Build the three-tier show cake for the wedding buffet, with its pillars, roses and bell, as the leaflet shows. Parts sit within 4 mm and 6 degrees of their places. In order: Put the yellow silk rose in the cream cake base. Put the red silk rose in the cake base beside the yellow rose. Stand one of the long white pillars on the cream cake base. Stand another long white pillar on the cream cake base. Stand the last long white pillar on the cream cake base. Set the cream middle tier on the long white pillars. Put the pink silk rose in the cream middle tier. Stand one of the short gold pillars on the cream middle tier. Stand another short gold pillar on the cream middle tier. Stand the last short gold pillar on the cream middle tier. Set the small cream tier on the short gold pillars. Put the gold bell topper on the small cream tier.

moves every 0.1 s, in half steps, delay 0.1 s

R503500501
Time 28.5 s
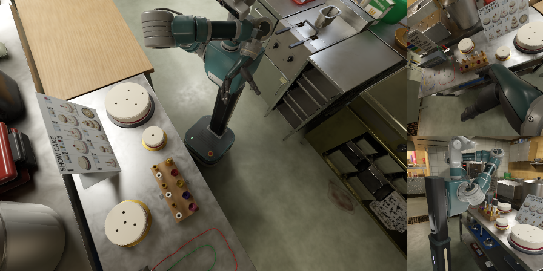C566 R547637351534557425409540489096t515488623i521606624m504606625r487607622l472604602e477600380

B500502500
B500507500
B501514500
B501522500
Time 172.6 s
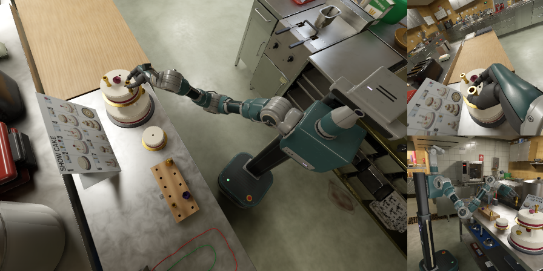C566 R432665389418555481477500597008t515529624i515561625m507545563r490542556l478541551e530701388

R444482587501512502500e475456512
R443492581501512502500e477456511
R444498573500510500500e478456510
R456506557500508500500
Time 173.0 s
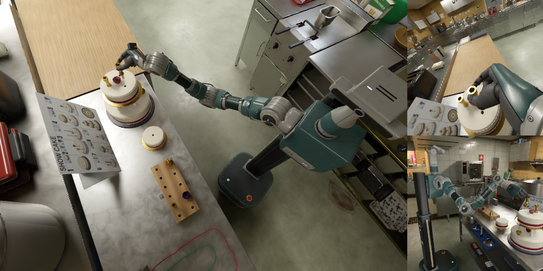C566 R421663405417555487484500599008t515529624i515561625m507545563r490542556l478541551e526693390

R470514539501506502500
R485524520
R495528507
R501520502500502500500
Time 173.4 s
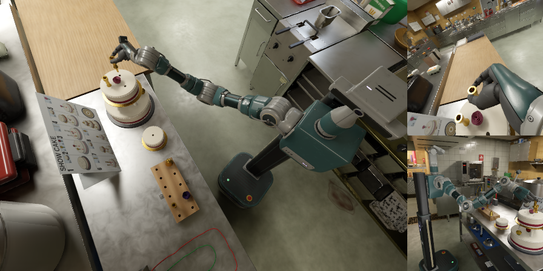C566 R413667415417555490488499599008t515529624i515561625m507545563r490542556l478541551e524690390

hold
hold
hold
R504508498
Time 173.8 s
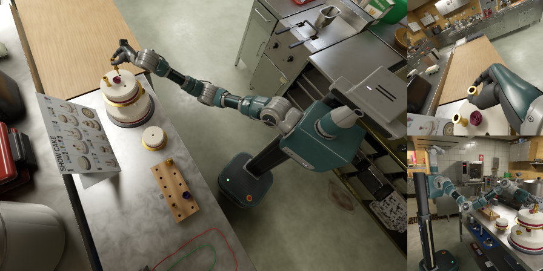C566 R413669415417555491488499599008t515529624i515561625m507545563r490542556l478541551e525691390

R504518498
R504520500
R504518500
R504524498
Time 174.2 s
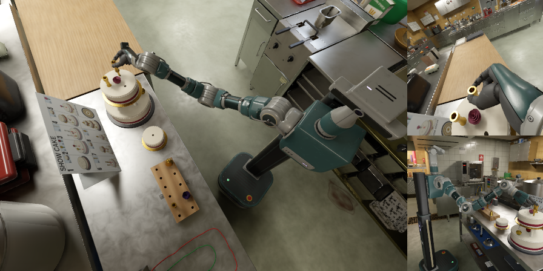C566 R413673415417555491488499599008t515529624i515561625m507545563r490542556l478541551e526693389

R504530498e510512502
R503530501
R503524501
R504512498
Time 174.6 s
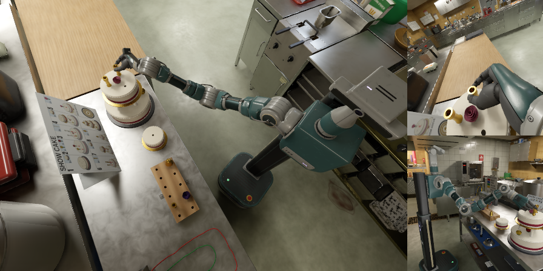C566 R413679415417555491488499599008t515529624i515561625m507545563r490542556l478541551e527696389

R504502498
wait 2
Rt501507498i501494498
Rt499500500i500499500
Rt500499500i500501500
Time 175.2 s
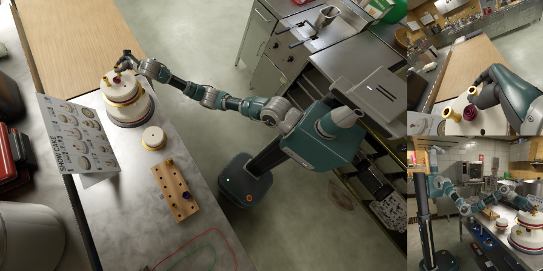C566 R413680415417555491488499599009t515529624i515561625m507545563r490542556l478541551e528697389

Rt500498500i500502500
Ri500502500
Rt501498500i500503500
Rt500493500i500509500m500500502r500499504l500499501
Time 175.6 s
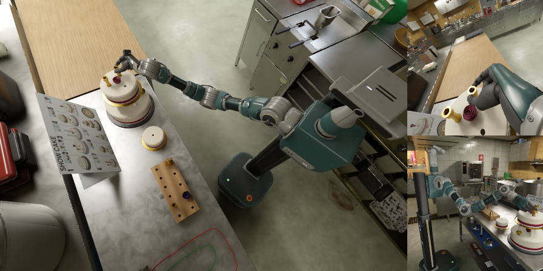C566 R413680415417555491488499599012t515527624i515564626m507545563r490542556l478541551e528697389

Ri500509500m500499507l501498505
Rm499499509r501497505
Rt500498500r500499505l500499503
Rm499500505r500500504l500500502
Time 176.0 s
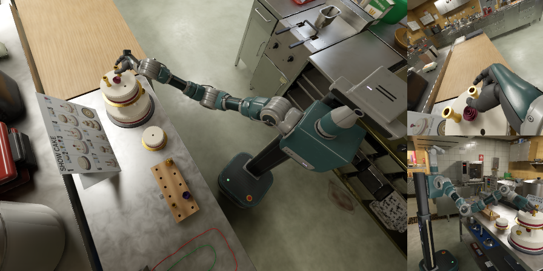C566 R413680415417555491488499599022t515521624i515572626m507544569r490540560l479539555e528697389

Rr500501504l500500502
R504488500m500500502r500500502
R504468500r500500502l500500502
R510454497
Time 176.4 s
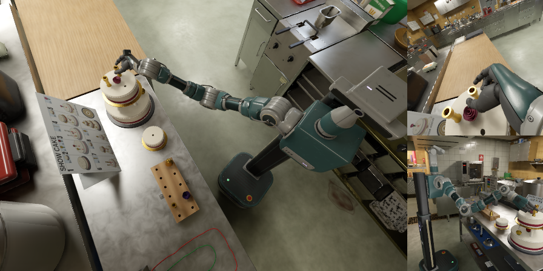C566 R413679415417555491488499599024t515520624i515573626m506543574r490540565l478539558e528696389

R519454493500498500500
R535464490500494500500l501500501
R550476485500492500500
R560492469500492500500e528534502
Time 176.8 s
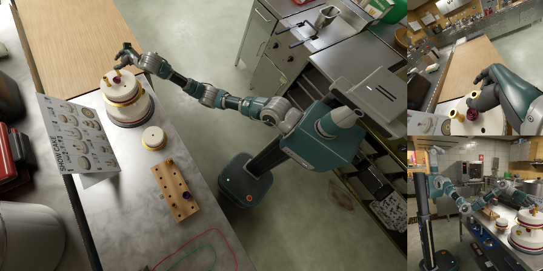C566 R418670413417555488486499599024t515520624i515573626m506543574r490540566l479539559e528696389

R561504446500490500500e532540498
R556514428500486500500e533546491
R553522417500484500500e532546484
R550528409500486500500e532544483
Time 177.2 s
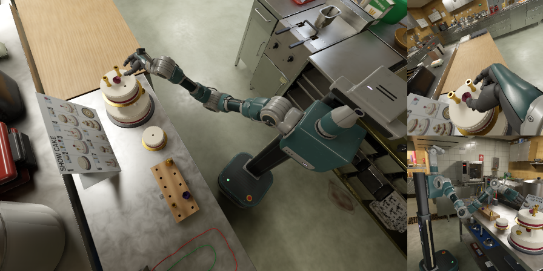C566 R429671403418554483479499598023t515520624i515573626m506543574r490540566l479539559e534703389

R547530404500486500500e529542482
R544532403500484500500e529538482
R542532402500484500500e529534482
R540532403500486500500e526530481
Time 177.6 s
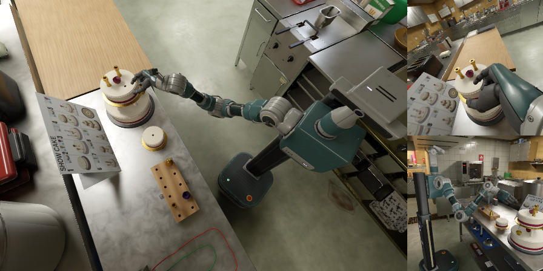C566 R439677383420554474469499595023t515520624i515573626m506543574r490540566l479539559e540713385

R540532403500486500500e525528479
R540532403500486500500e524526480
R541532405500486500500e524524480
R541532405499484498500e521524479
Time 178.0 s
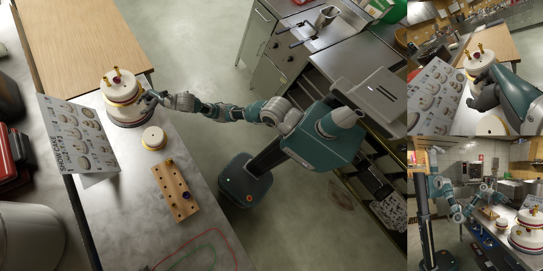C566 R448684361423554466459499591023t515520624i515573626m506543574r490540566l479539559e546719380

R541532405499484498500e521522479
R541530405500486500500e520520477
R541530405498486501500e519518475
R541532405500486500500e516518474
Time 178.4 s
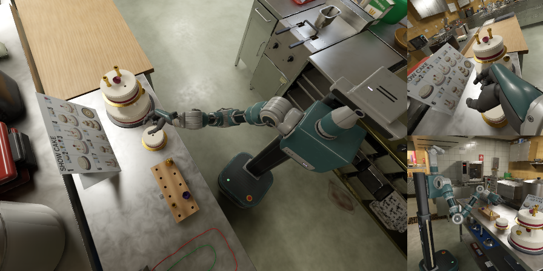C566 R458692338428555457449499586023t515520624i515573626m506543574r490540566l479539559e552725374

R539532406500486500500e516518472
R539530406500484500500e515516471
R541532405500484500500e514516469
R541532405500486500500e513516467
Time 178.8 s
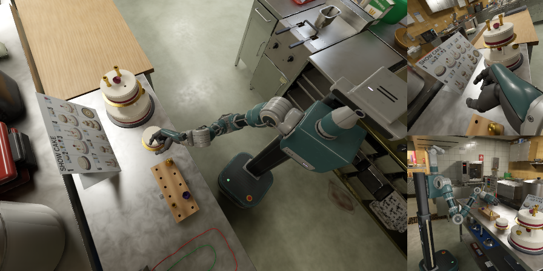C566 R465698319432555451441499581023t515520624i515573626m506543574r490540566l479539559e554728369

R541530405500486500500e512514465
R541530405500486500500e514512464
R542532407498486501500e513512463
R542532407498486501500e515512462
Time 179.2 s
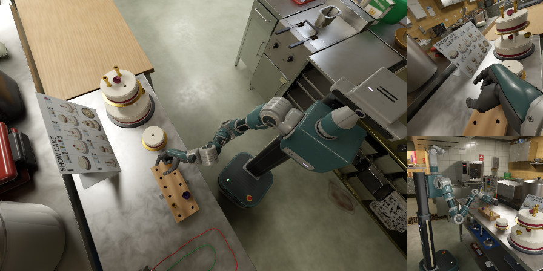C566 R475706295438555443432499573023t515520624i515573626m506543574r490540566l479539559e558732358

R539532406500486500500e513510458
R539530410500486500500e511508459
R535528416500486500500e511506463
R530522432500488500500e509504469
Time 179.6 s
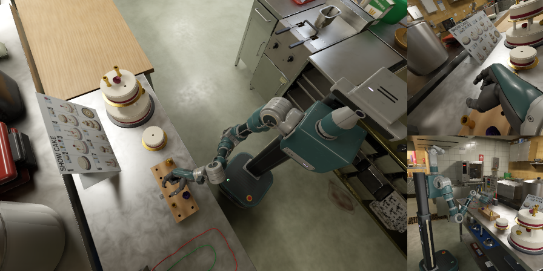C566 R483712277443554438426499567023t515520624i515573626m506543574r490540566l479539559e560734351

R523514451500492500500e507502477
R515508471e503502488
R507504488
R504500498
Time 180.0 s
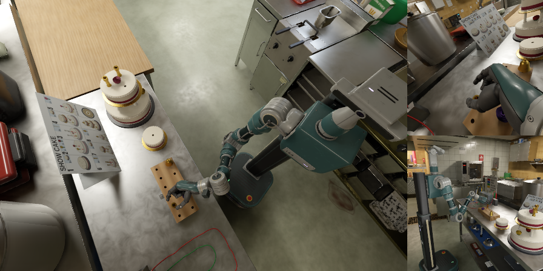C566 R488716265447554435422499562023t515520624i515573626m506543574r490540566l479539559e562734345

hold
R503498501500498500500
hold
hold
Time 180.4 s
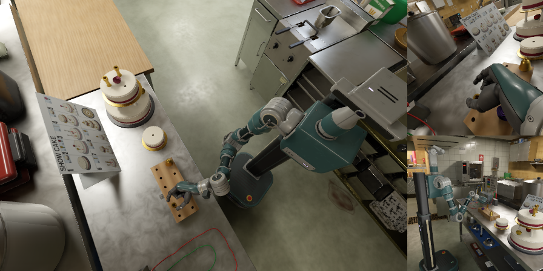C566 R488716265448554434421499562023t515520624i515573626m506543574r490540566l479539559e562734346

R503514501
R504528500
R504536500
R503534501
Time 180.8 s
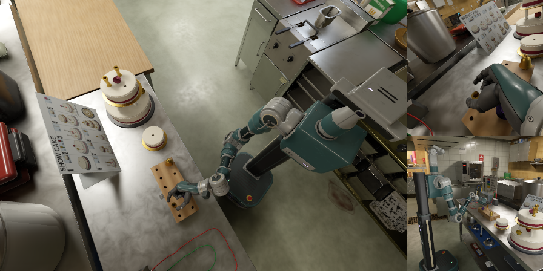C566 R488721265448555434421499562023t515520624i515573626m506543574r490540566l479539559e563735347

R503528501
R503518501
R503508501
hold
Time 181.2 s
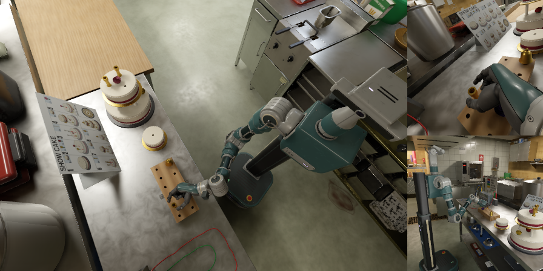C566 R488726265448554434421499562023t515520624i515573626m506543574r490540566l479539559e566735349

hold
Rt500503500i500496500
Rt500505500i500494500
Rt500505500
Rt500505500i500494500
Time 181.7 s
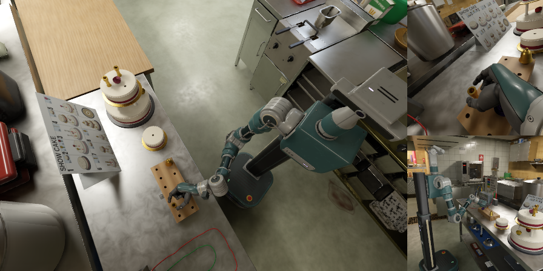C566 R488726265448554434421499562018t515523624i516569626m506543574r490540566l479539559e566735349

Rt500504500i500494500
Rt500504500i500494500
Rt500505500i500493500
Ri500493500
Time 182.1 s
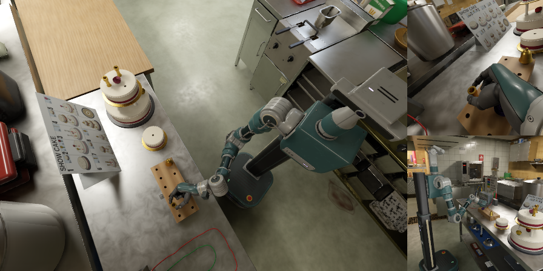C566 R488726265448554434421499562011t515528625i516563626m506543574r490540566l479539559e566735349

Rt500502499i500496499
Rt500507498i501493497m500500499r500500498l500500499
Rt501512496i502489495m500500497r500500497l500500497
Rt501515496i502488496
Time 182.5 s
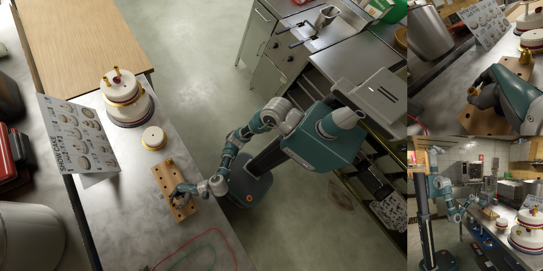C566 R488726265448554434421499562009t515528624i516560625m506544573r490540565l479539558e566735349

R502496499i502488496m500500497r500500497e492498502
R502478499m500500497r500500497l501501498e487498495
R503456501i502487496m500500497l501501498e482496486
R504438503m500500497r500500497l501501498e479494479
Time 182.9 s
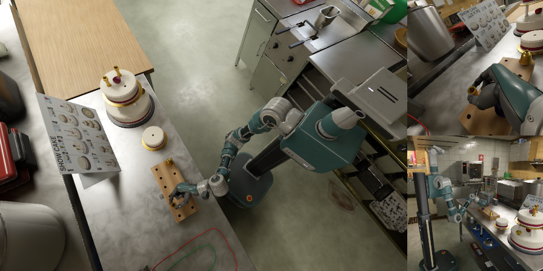C566 R488722265448554434421499562008t515529624i516560625m506544570r490540561l479540555e563735348

R501434506500502500500m500500497r500500497l500500498e476492478
R492444524500504500500
R483460544500506500500m500500497r500501497l500500498
R471466565500508500500
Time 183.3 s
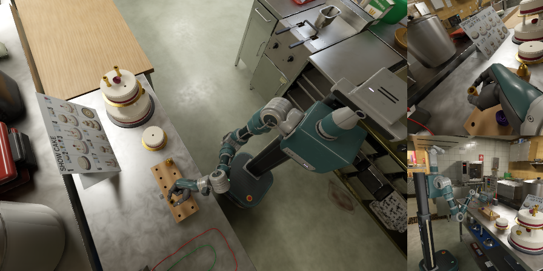C566 R486711269447555435423500563008t515529624i516560626m506544567r490540559l479540553e560734345

R464466582500510500500m500500497l500501498e477492540
R459464591500512500500e475490545
R458464593501512502500m500501498r499501499e478488546
R458464593500512500500e480486545
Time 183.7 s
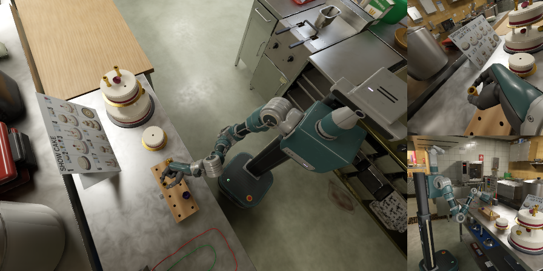C566 R477704287442555440428500569008t515529624i516560626m506544564r490541557l478541551e555732352

R458464593500512500500e480484541
R458462593500512500500r500502499e482484540
R457464596500512500500e481482538
R457462596501514502500e480482536
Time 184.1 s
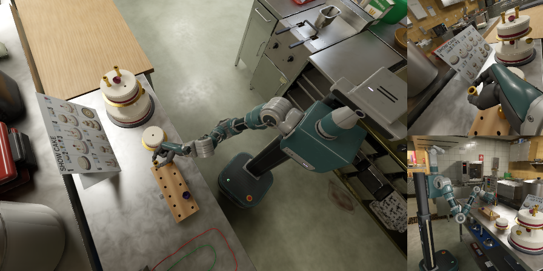C566 R466695311437555445435500576009t515529624i516560626m506545563r490543556l478541551e550728364

R458464593501514502500e479480535
R458464593500512500500e480480532
R458464593500512500500e481478529
R458464593500512500500e477476527
